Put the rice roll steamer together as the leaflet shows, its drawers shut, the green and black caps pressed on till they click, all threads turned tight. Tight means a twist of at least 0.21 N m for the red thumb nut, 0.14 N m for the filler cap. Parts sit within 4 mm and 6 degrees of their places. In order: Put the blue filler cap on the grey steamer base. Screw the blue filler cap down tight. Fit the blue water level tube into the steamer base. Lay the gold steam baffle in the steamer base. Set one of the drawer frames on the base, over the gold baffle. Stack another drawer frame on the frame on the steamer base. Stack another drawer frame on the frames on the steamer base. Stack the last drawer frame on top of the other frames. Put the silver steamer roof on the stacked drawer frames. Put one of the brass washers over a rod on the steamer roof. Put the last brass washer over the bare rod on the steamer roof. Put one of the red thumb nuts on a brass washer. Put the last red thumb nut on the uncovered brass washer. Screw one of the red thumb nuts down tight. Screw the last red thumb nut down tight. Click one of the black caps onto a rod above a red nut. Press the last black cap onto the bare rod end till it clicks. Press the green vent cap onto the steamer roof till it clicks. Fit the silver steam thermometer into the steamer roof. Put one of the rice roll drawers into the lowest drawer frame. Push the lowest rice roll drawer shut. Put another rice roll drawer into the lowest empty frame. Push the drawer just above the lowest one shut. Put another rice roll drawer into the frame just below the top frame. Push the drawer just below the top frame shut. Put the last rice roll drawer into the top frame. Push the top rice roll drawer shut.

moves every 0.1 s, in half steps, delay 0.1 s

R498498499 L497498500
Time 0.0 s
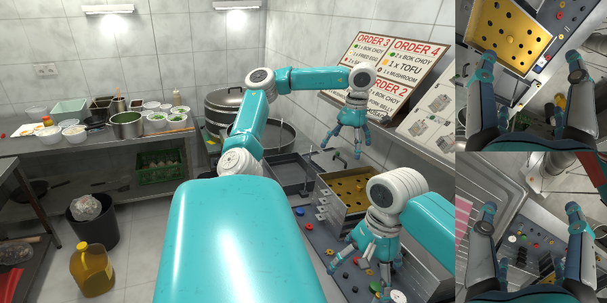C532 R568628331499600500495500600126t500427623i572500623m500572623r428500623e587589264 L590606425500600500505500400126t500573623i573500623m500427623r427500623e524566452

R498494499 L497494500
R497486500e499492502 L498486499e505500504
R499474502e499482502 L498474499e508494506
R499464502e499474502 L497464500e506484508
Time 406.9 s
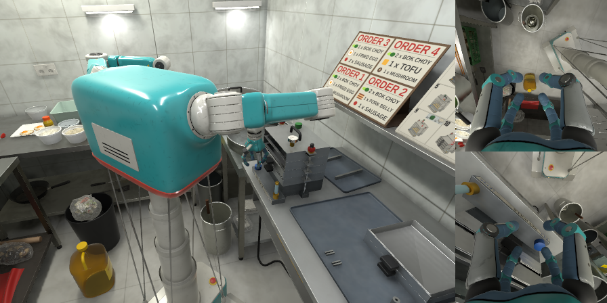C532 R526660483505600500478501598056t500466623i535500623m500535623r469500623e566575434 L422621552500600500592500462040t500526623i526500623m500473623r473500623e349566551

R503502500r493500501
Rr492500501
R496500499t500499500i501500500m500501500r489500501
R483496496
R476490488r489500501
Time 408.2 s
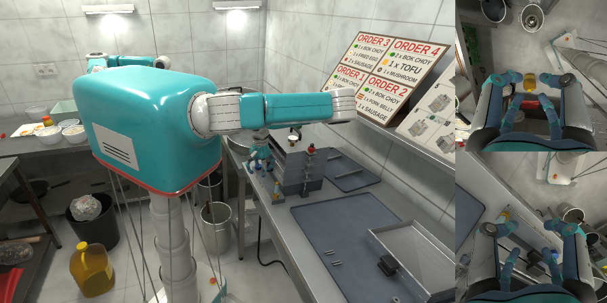C532 R530654458505600501479500598057t500465623i535500623m500535623r464500624e573569412 L422622553500600500592500462040t500526623i526500623m500473623r473500623e349566551

R581498395500500503500e492452364
R586502402e480454373
R590506406e471458389
R593508406499500502500
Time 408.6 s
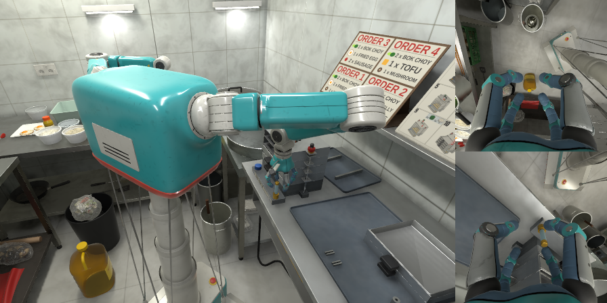C532 R548654435504600502480499598057t500465623i535500623m500535623r464500624e572559382 L422621553500600500592500462040t500526623i526500623m500473623r473500623e349566551

R594510407
R596510408499498502500
R593510409
R593512409
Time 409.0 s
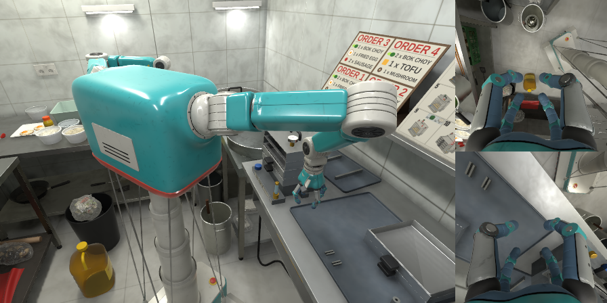C532 R568657415502600501479499598057t500465623i535500623m500535623r464500624e565552364 L422622553500600500592500462040t500526623i526500623m500473623r473500623e349566551

R594512407497498500500
R594512407
R596512408499498502500
R593514411
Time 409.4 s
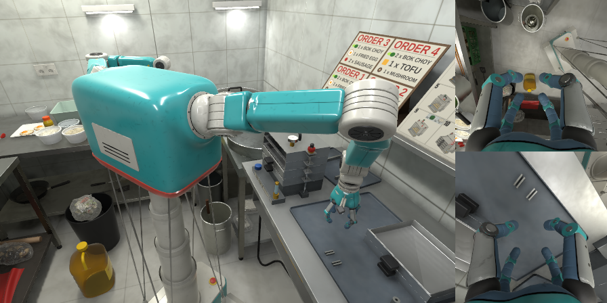C532 R589660395501600500479500598057t500465623i535500623m500535623r464500624e561550358 L422621552500600500592500462040t500526623i526500623m500473623r473500623e349566551

R587512416
R577512424499498502500
R564514436e519532524
R549516452
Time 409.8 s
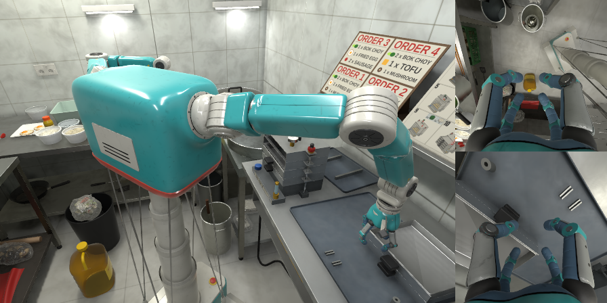C532 R608663377500600501478499598057t500465623i535500623m500535623r464500624e564555360 L422621552500600500592500462040t500526623i526500623m500473623r473500623e349566551

R533518470
R516518482
R505510491
hold
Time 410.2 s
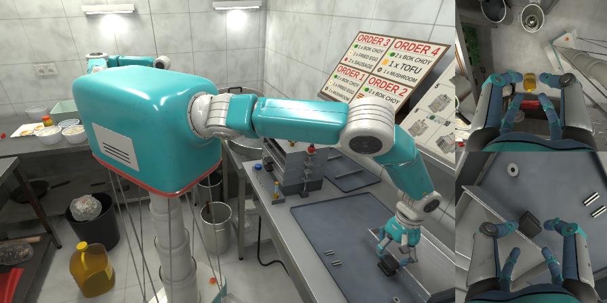C532 R616667370500600501478499597057t500465623i535500623m500535623r464500624e567562364 L422621552500600500592500462040t500526623i526500623m500473623r473500623e349566551

hold
R499514502497500500500
R500530500
R500538500
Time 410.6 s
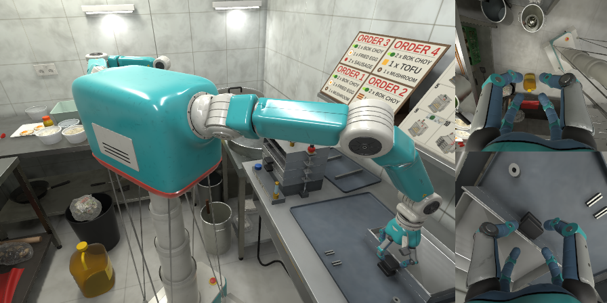C532 R616669370500600500478500598057t500465623i535500623m500535623r464500624e567563365 L422621553500600500592500462040t500526623i526500623m500473623r473500623e349566551

R498534499
R498520499
hold
hold
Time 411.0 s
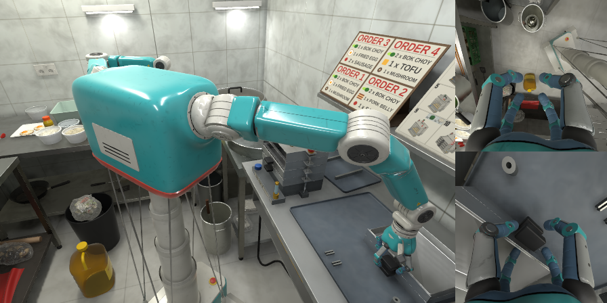C532 R616676370500600499478501598057t500465623i535500623m500535623r464500624e568569367 L422622553500600500592500462040t500526623i526500623m500473623r473500623e349566551

hold
Rt500505500i495500500m500495500r506500499
hold
Rt500505500i495500500m500495500r506500500
Rt500505500i495500500m500495500r505500500
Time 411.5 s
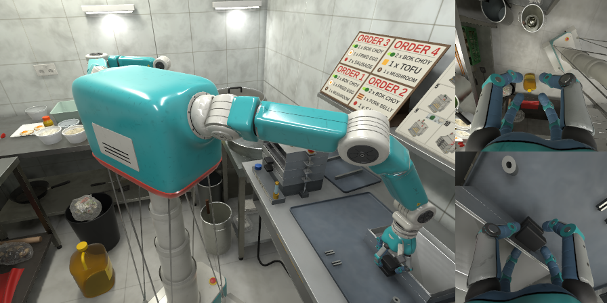C532 R616676370500600499478501598050t500469623i532500623m500532623r468500623e568569367 L422622553500600500592500462040t500526623i526500623m500473623r473500623e349566551

Rt500505500i495500500m500495500r505500500
Rt500499500i495500500m500495500r505500500
Rt500498500i495500500m500495500r505500500
Ri495500500m500499500r505500500
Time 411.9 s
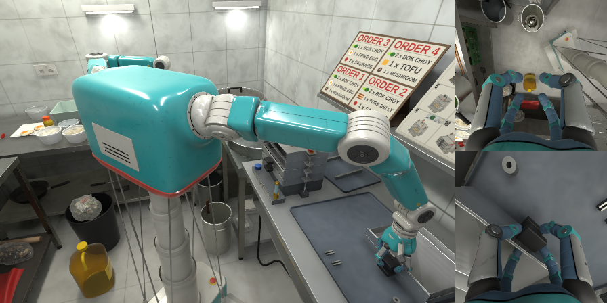C532 R616676370500600499478501598043t500471623i526500623m500527624r474500623e568569367 L422622553500600500592500462040t500526623i526500623m500473623r473500623e349566551

Ri495500500r505500500
Ri495500500r501500500
Rt500501500i499500500m500498500r502500500
Rt500514495i481500491m500480491r519500491
Rt500526487i466500477m500464478r535500477
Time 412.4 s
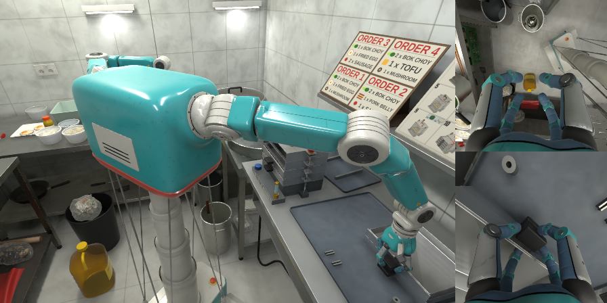C532 R616676370500600499478501598044t500470623i523500624m500527624r475500624e568569367 L422622553500600500592500462040t500526623i526500623m500473623r473500623e349566551

Rt500533480i458500464m500457466r543500464
Rt500531481i459500465m500458467r542500465
Ri460500467m500458468r542500467
Rt500530482
Rt500525487i465500475m500463476r537500475
Rt500522490i469500480m500468481r532500480
hold
R498498499
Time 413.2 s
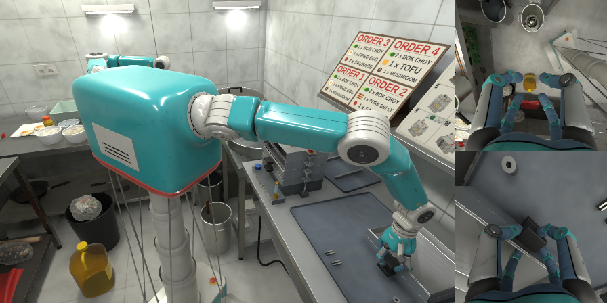C532 R616676370500600499478501598038t500473622i521500622m500524622r478500622e568569367 L422621553500600500592500462040t500526623i526500623m500473623r473500623e349566551

hold
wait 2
R500476500
R499456502
R495452503
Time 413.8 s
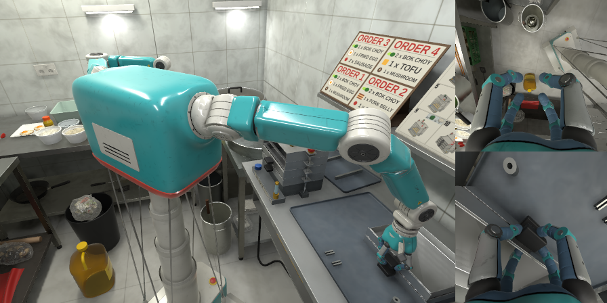C532 R616673370499600499478501598038t500473622i520500622m500524622r477500623e568568367 L422622553500600500592500462040t500526623i526500623m500473623r473500623e349566551

R489458509t500524488i468500479m500466479r535500477
R479456522501502498500t500527485i464500474m500463474r538500472
R465450536t500530483i462500470m500460470r541500468
R450440550501502498500t500531481i460500468m500458468r542500465
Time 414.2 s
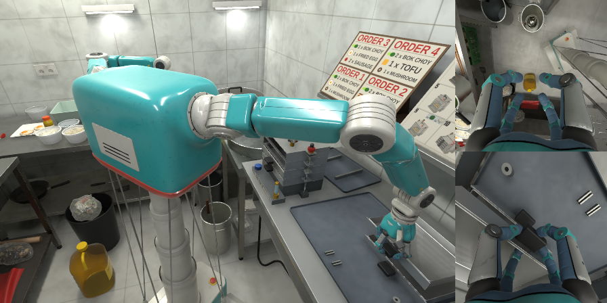C532 R613664373499600499479501598037t500473622i520500622m500524622r477500623e566559363 L422621552500600500592500462040t500526623i526500623m500473623r473500623e349566551

R440432562501504498500
R433428569501504496500
R429426568501504496500
R428426570
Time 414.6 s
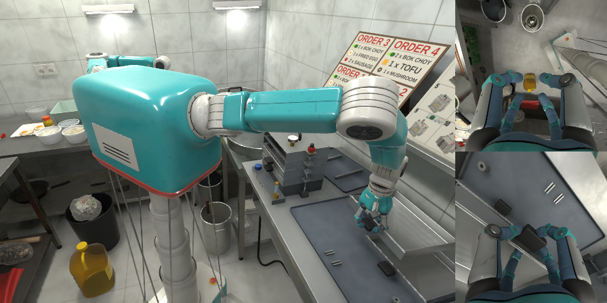C532 R599650387501600499481501598037t500473622i520500622m500524622r478500623e559548356 L422621553500600500592500462040t500526623i526500623m500473623r473500623e349566551

R428426570501504498500
R429426571501504498500
R429426574500504497500
R429428574
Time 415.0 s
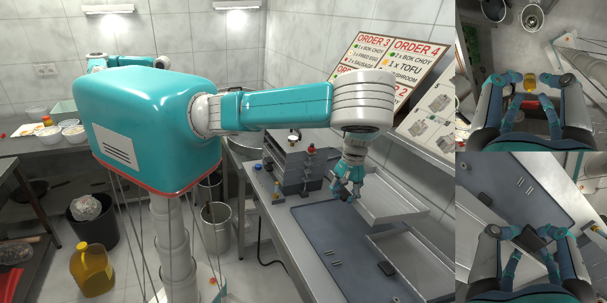C532 R583634402502600499483501599037t500473622i520500622m500524622r478500623e553543350 L422621552500600500592500462040t500526623i526500623m500473623r473500623e349566551

R429430574498502499500
R430432577
R428434578498502499500
R426438579497502500500
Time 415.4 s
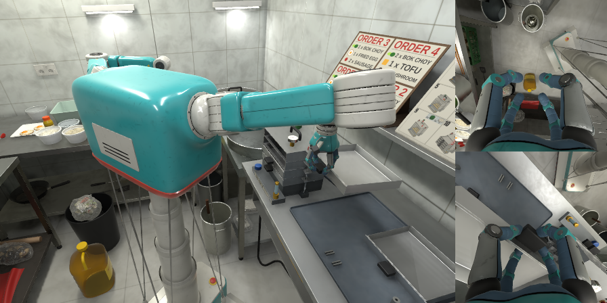C532 R568620419503600497484503599037t500473622i520500622m500524622r478500623e554542352 L422621552500600500592500462040t500526623i526500623m500473623r473500623e349566551

R422446580e546504570
R416456581498498499500t500530482i461500469e548498588
R410466578e546496604
R404476576498496499500e541496619
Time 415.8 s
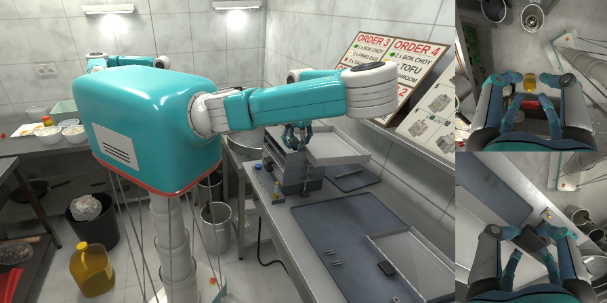C532 R550610436503600495484505599037t500473622i520500622m500524622r478500623e564543367 L422621553500600500592500462040t500526623i526500623m500473623r473500623e349566551

R404480576497496500500e532492632
R403484578497496500500
R403488575497494500500
R404492573499492502500
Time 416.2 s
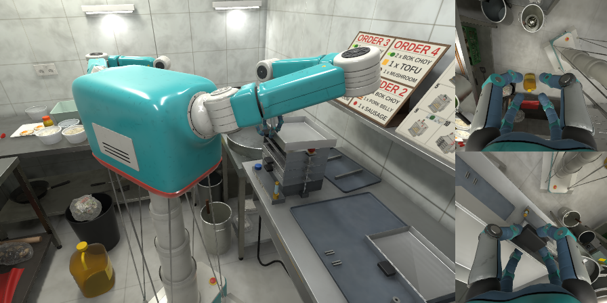C532 R530607453503600492481508598037t500473622i520500622m500524622r478500623e571542396 L422621553500600500592500462040t500526623i526500623m500473623r473500623e349566551

R404496573499492502500
R403510568497494503500e460502637
R408526559499494502500e456510620
R418548541503494500500e457526600
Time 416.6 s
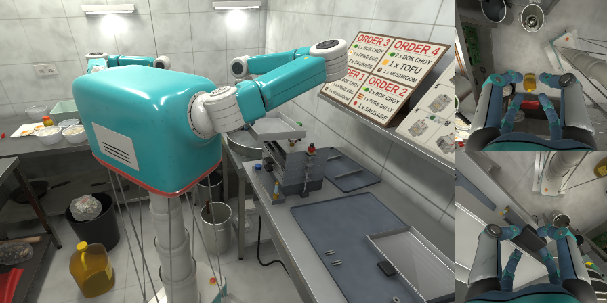C532 R509608468501600490475510596037t500473622i520500622m500524622r478500623e565542427 L422622553500600500592500462040t500526623i526500623m500473623r473500623e349566551

R428568526506496500500e460540584
R440586512508498499500e470552566
R451596503510500498500e469562558
R464592496510500498500e475564542
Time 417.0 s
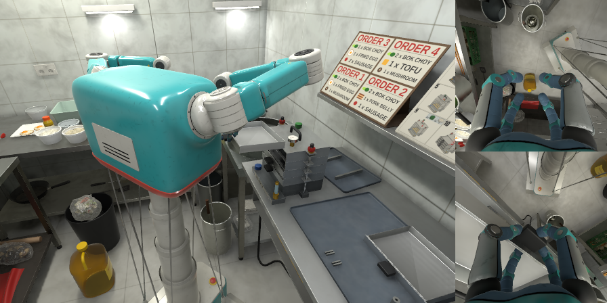C532 R494625474502600494473506596037t500473622i520500622m500524622r478500623e557550447 L422621553500600500592500462040t500526623i526500623m500473623r473500623e349566551

R477582493510500498500i461501470r542501464e481556529
R488564492508500496500
R497548495507500498500
R508532496
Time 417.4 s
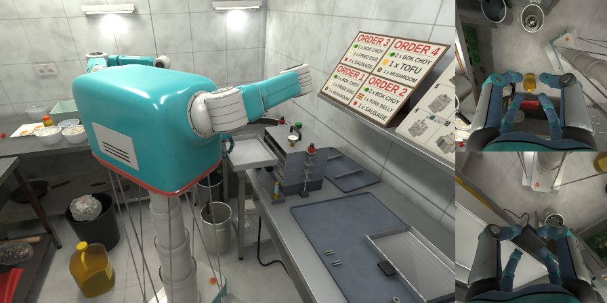C532 R490642473503600500474501596037t500473622i520500622m500524622r478500623e552563453 L422621553500600500592500462040t500526623i526500623m500473623r473500623e349565551

R516518500503498497500
R513506500
R504500498501500498500
hold
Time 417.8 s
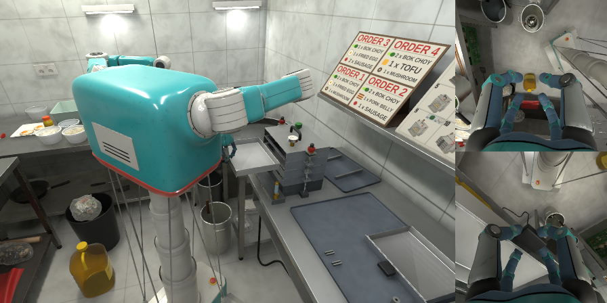C532 R492647474503600501473500596037t500473622i520500622m500524622r478500623e554566452 L422622553500600500592500462040t500526623i526500623m500473623r473500623e349565551

hold
hold
R503496500500500497500
R506498502500500494500
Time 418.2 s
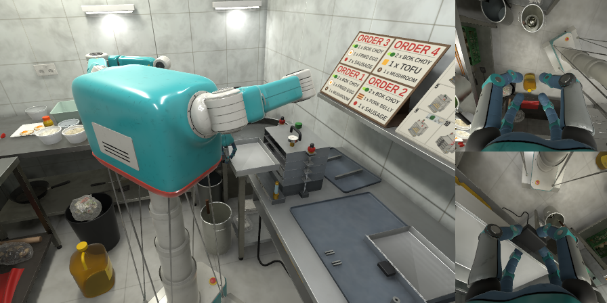C532 R492647474503600501473500596037t500473622i520500622m500524622r478500623e554566452 L422622553500600500592500462040t500526623i526500623m500473623r473500623e349565551

R509500502
R509502502500500494500
R509502502i461501471m499458468r542501464
R509500502
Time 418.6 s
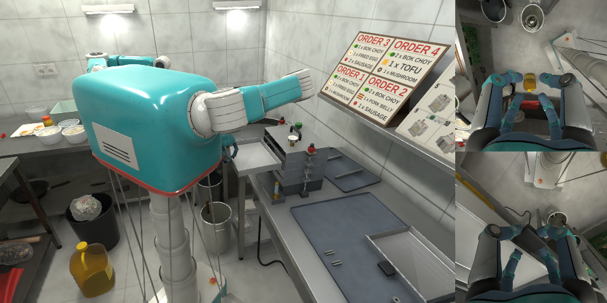C532 R495648474506600501473501596037t500473622i520500622m500524622r478500623e554566452 L422622553500600500592500462040t500526623i526500623m500473623r473500623e349565551

R510498501500498497500
R512496502
R512496502
R511496499
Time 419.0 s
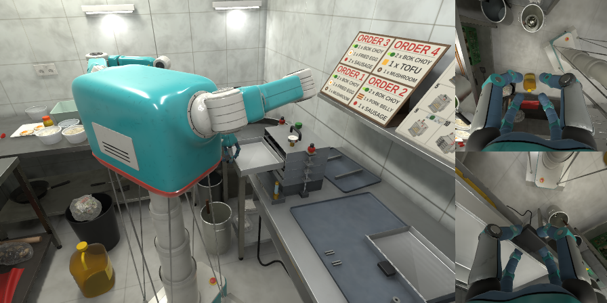C532 R497648475507600500472502596037t500473622i520500622m500524622r478500623e554566451 L422622553500600500592500462040t500526623i526500623m500473623r473500623e349565551

R508496496
R505496494501502498500
R502496494
R504496495500502497500
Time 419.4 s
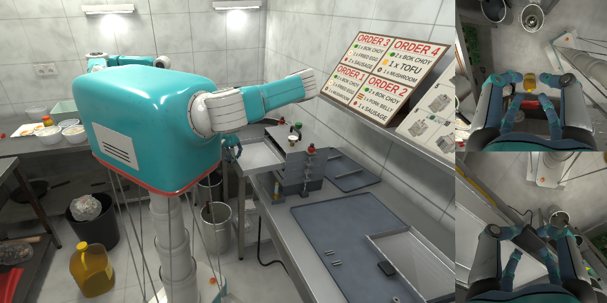C532 R499648474507600501473501596037t500473622i520500622m500524622r478500623e556566450 L422622553500600500592500462040t500526623i526500623m500473623r473500623e349565551

R506496500500504497500
R506496505
R505496507500504500500
R505496507i461501472m499458468r542501463
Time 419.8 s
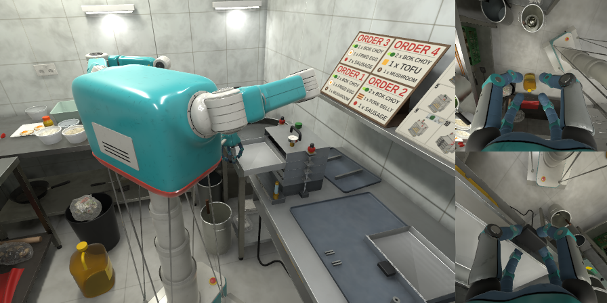C532 R500648475507600500475502597037t500473622i520500622m500524622r478500623e556565449 L422622553500600500592500462040t500526623i526500623m500473623r473500623e349565551

R505496504501502498500
hold
R500496500
hold
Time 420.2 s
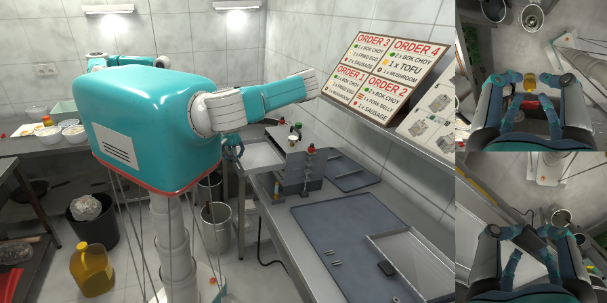C532 R501648476507600500476501597037t500473622i520500622m500524622r478500623e557565449 L422622553500600500592500462040t500526623i526500623m500473623r473500623e349565551

hold
R522496505498502499500
R545496515i461501472m499458468r542501463
R564498517501502498500i461501472m499458468r542501463
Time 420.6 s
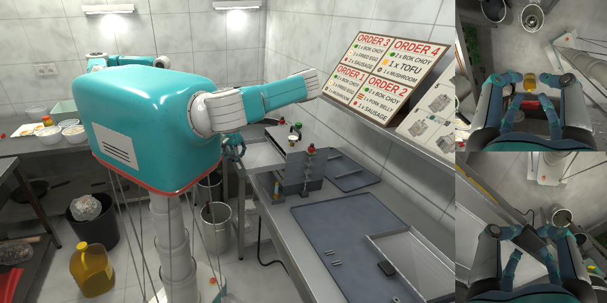C532 R506648478507600499477502597037t500473622i520500622m500524622r478500623e559565446 L422622553500600500592500462040t500526623i526500623m500473623r473500623e349565551

R574498518i461501472m499458468r542501463
R575498516i461501472m499458468r542501463
R574496518i462501472m499458468r542501463
R568496516i462501472m499458468r542501463
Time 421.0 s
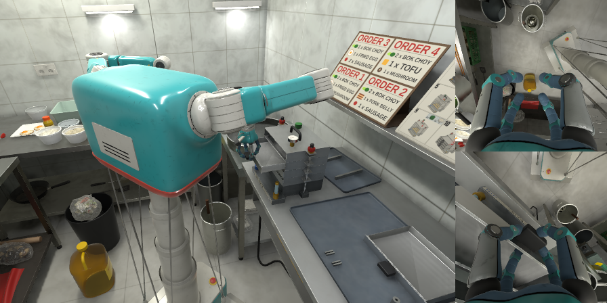C532 R522649482506600500477502597037t500473622i520500622m500524622r478500623e564563437 L422622553500600500592500462040t500526623i526500623m500473623r473500623e349565551

R558498512i462501472m499458468r542501463
R535498506i462501472m499458468r542501463
Ri462501472m499458468r542501463
Ri462501472m499458468r542501463
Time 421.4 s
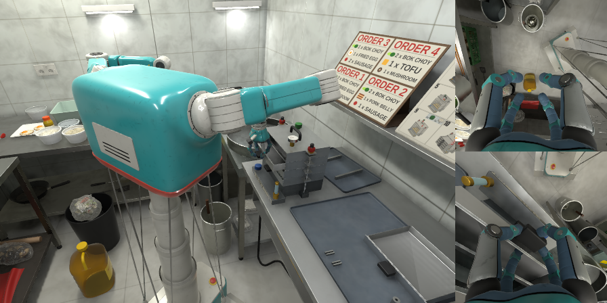C532 R530649484506600500477502597037t500473622i520500622m500524622r478500623e566562434 L422622553500600500592500462040t500526623i526500623m500473623r473500623e349565551

Ri462501472m499458468r542501463
Ri462501472m499458468r542501463
R500496500500500500500t500517492i478501489m499475487r526501485
R498494499t500499500i499500500m500499500r501500500
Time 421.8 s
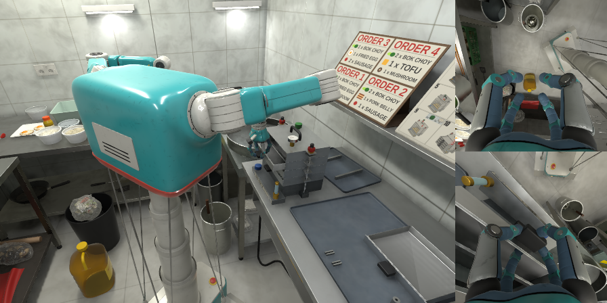C532 R530649484506600500477502597037t500473622i520500622m500524622r478500623e566562434 L422622553500600500592500462040t500526623i526500623m500473623r473500623e349565551

R498486499t500499500i501500500m500501500r499500500
R498472499t500498500i502500500m500502500r498500500
R494466498t500497500i503500500m500503500r497500500
R488464495t500493500i511500500m500508500r490500499
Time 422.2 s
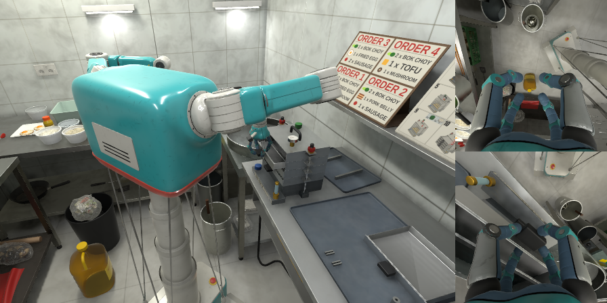C532 R530645484506600500477501597043t500470622i523500622m500527623r475500624e566561433 L422622553500600500592500462040t500526623i526500623m500473623r473500623e349565551

R470470493t500494500i511500500e492478509
R444482486t500498501r493500500
R428494483i505500501
R428502483500502500500
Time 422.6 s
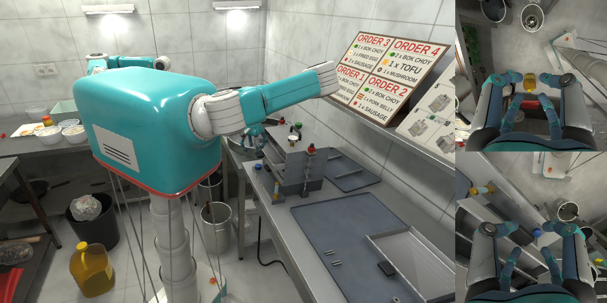C532 R521641482506600500477502597055t500465623i533500622m500534623r466500623e565557435 L422621553500600500592500462040t500526623i526500623m500473623r473500623e349566551

R438518484
R455532488
R482538493
R508534499
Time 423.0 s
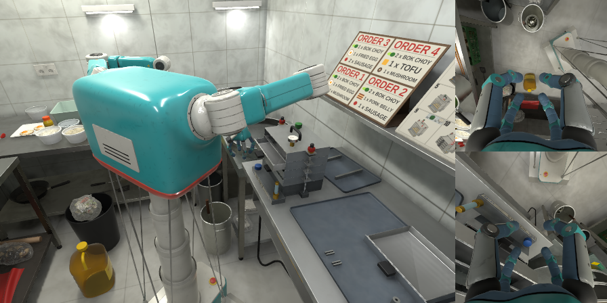C532 R510646479507600500478502598055t500466623i535500623m500534623r465500623e561561443 L422622553500600500592500462040t500526623i526500623m500473623r473500623e349566551

R532520506
R549506510
R553500511
R549498510t500499500
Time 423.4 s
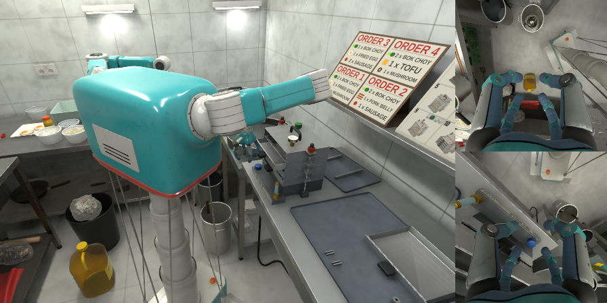C532 R518650481507600500478502598055t500466623i535500623m500534623r466500623e563564440 L422622553500600500592500462040t500526623i526500623m500473623r473500623e349566551

R540500508e509492484
R530500505r498500500
R519500503
R512500502r497500500
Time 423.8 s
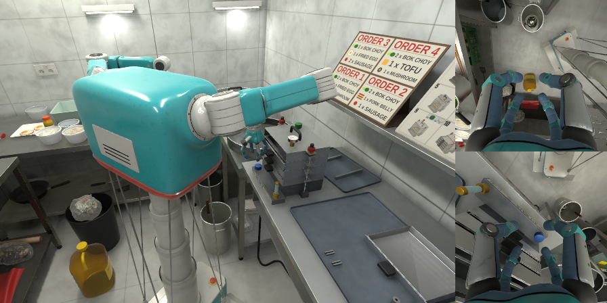C532 R526650483507600500478502598056t500465623i535500623m500534623r467500623e565562437 L422622553500600500592500462040t500526623i526500623m500473623r473500623e349566551

R506500500
hold
R503500500r495500501
Rr494500501
